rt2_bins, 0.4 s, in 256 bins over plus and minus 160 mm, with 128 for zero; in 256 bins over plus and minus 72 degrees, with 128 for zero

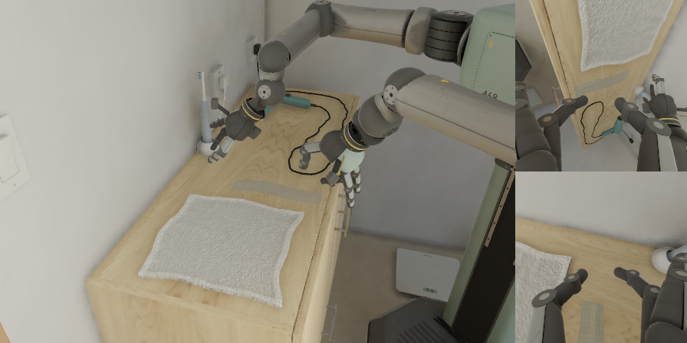R 615 -475 97, 53 -36 -77, -48 -87 8, 39, tips 0 -30 145, 23 101 131, 0 27 146, -23 102 129. L 489 -184 153, 12 -59 -80, 59 -61 53, 40, tips 0 30 145, 23 -101 130, 0 -28 146, -23 -101 130. Camera 980 452 655, -40 -75 -53, -88 48 0

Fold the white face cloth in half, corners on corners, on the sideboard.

0 151 145 126 131 133 132 176 128 128 128 128 128 128 128 128 128 128 128 128 129 112 107 152 98 81 175 128 128 128 128 128 128 128 128 128 128 128 128
